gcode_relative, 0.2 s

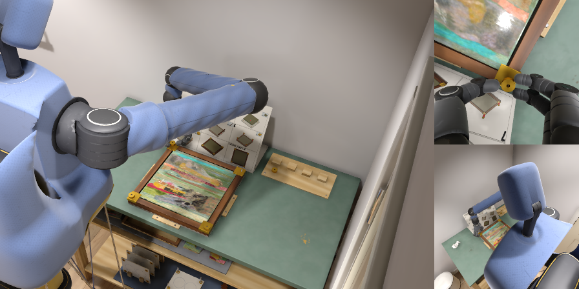R 711 -81 44, 0 0 -100, -38 93 0, 24, tips 0 -24 159, 15 23 160, -15 22 160. Base. Camera -646 -861 1571, 66 28 -70, 43 -90 5

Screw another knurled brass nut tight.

G91 G1 X0.8 Y0.6 Z0.1 A-0.3 B0.4 C21.2 S24.5
